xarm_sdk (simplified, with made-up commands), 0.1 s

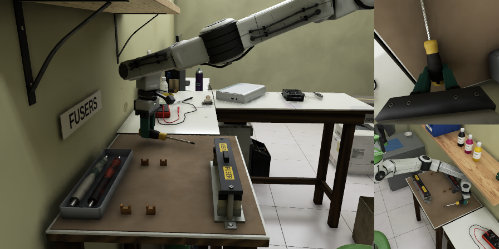R 908 -141 38, 5 -2 -100, 23 97 -1, 31. Base. Camera 698 876 398, 7 -95 -31, -100 -7 0
arm.set_servo_cartesian([907.5, -141.1, 38.2, -179.7, 2.8, 166.8])
arm.set_gripper_position(284)
base.move(0.0, 0.0, 0.0)

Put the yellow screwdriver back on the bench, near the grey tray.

arm.set_servo_cartesian([941.5, -130.3, 32.0, -180.2, 2.0, 178.9])
arm.set_gripper_position(252)
